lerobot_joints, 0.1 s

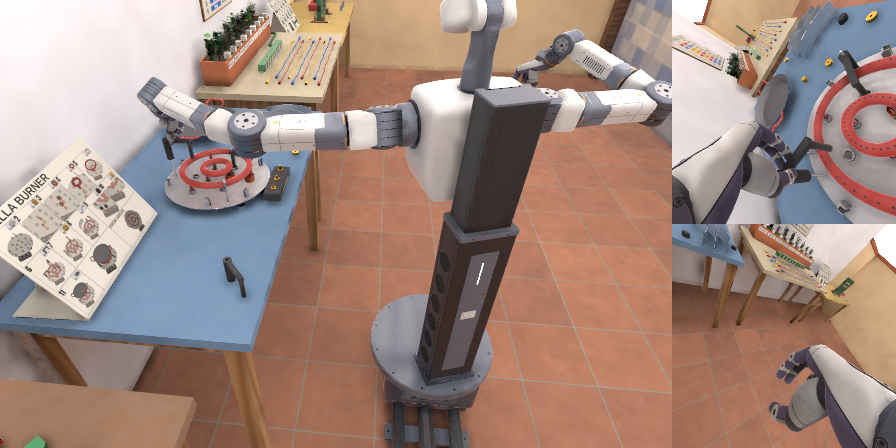R joints 96 99 -78 121 97 -69 3, 420 -410 219, 0 0 -100, 94 34 0, 34, tips 15 22 124, 24 71 125, 6 71 125, -10 40 66, -22 40 60. L joints 70 83 -53 39 103 -71 -75, 445 807 168, 10 28 -95, -94 35 1, 6, tips 17 -35 124, 23 -58 125, 6 -55 124, -10 -43 56, -22 -42 51. Torso joints 622. Base. Camera -894 555 819, 76 -16 -63, -21 -98 -1
{"right_j1.pos": 96.5, "right_j2.pos": 98.8, "right_j3.pos": -78.3, "right_j4.pos": 121.0, "right_j5.pos": 96.6, "right_j6.pos": -68.8, "right_j7.pos": 3.3, "right_grip.pos": 36, "right_thumb_x.pos": 15.0, "right_thumb_y.pos": 21.8, "right_thumb_z.pos": 124.0, "right_index_x.pos": 23.8, "right_index_y.pos": 71.2, "right_index_z.pos": 125.3, "right_middle_x.pos": 6.1, "right_middle_y.pos": 71.3, "right_middle_z.pos": 125.4, "right_ring_x.pos": -9.7, "right_ring_y.pos": 40.4, "right_ring_z.pos": 65.6, "right_little_x.pos": -21.6, "right_little_y.pos": 39.5, "right_little_z.pos": 59.7, "left_j1.pos": 69.7, "left_j2.pos": 83.3, "left_j3.pos": -52.5, "left_j4.pos": 39.3, "left_j5.pos": 103.4, "left_j6.pos": -70.7, "left_j7.pos": -75.2, "left_grip.pos": 7, "left_thumb_x.pos": 17.2, "left_thumb_y.pos": -35.0, "left_thumb_z.pos": 124.1, "left_index_x.pos": 23.2, "left_index_y.pos": -57.7, "left_index_z.pos": 125.0, "left_middle_x.pos": 5.6, "left_middle_y.pos": -54.7, "left_middle_z.pos": 124.0, "left_ring_x.pos": -10.0, "left_ring_y.pos": -43.3, "left_ring_z.pos": 55.8, "left_little_x.pos": -22.0, "left_little_y.pos": -42.0, "left_little_z.pos": 51.1, "t1.pos": 622.4, "forward.pos": 0.0, "left.pos": 0.0, "turn_left.pos": 0.0}

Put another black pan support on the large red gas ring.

{"right_j1.pos": 96.5, "right_j2.pos": 98.8, "right_j3.pos": -78.4, "right_j4.pos": 121.0, "right_j5.pos": 96.7, "right_j6.pos": -68.8, "right_j7.pos": 3.2, "right_grip.pos": 36, "right_thumb_x.pos": 14.9, "right_thumb_y.pos": 22.0, "right_thumb_z.pos": 124.5, "right_index_x.pos": 23.6, "right_index_y.pos": 71.8, "right_index_z.pos": 125.5, "right_middle_x.pos": 6.1, "right_middle_y.pos": 72.1, "right_middle_z.pos": 125.4, "right_ring_x.pos": -9.7, "right_ring_y.pos": 40.4, "right_ring_z.pos": 65.7, "right_little_x.pos": -21.6, "right_little_y.pos": 39.6, "right_little_z.pos": 59.5, "left_j1.pos": 68.3, "left_j2.pos": 83.7, "left_j3.pos": -52.8, "left_j4.pos": 39.9, "left_j5.pos": 104.8, "left_j6.pos": -69.7, "left_j7.pos": -75.3, "left_grip.pos": 1, "left_thumb_x.pos": 17.6, "left_thumb_y.pos": -57.8, "left_thumb_z.pos": 115.0, "left_index_x.pos": 22.3, "left_index_y.pos": -49.1, "left_index_z.pos": 122.0, "left_middle_x.pos": 5.5, "left_middle_y.pos": -43.1, "left_middle_z.pos": 117.3, "left_ring_x.pos": -10.1, "left_ring_y.pos": -43.5, "left_ring_z.pos": 55.6, "left_little_x.pos": -21.4, "left_little_y.pos": -41.2, "left_little_z.pos": 50.8, "t1.pos": 622.5, "forward.pos": -0.1, "left.pos": 0.0, "turn_left.pos": 0.0}
